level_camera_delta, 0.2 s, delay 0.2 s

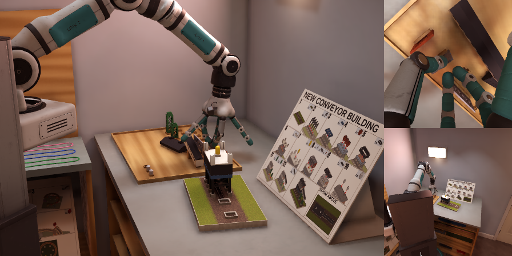R 58 591 1719, -17 98 -5, -30 0 95, 14, tips 0 -15 147, 112 -36 130, 9 13 147, -9 12 147, -113 -37 129. Base. Camera 661, -1 30 95, 100 2 0

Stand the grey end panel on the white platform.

R500514500501499500499t500500500i500500500m500499500r500500500l500500500 B500500500
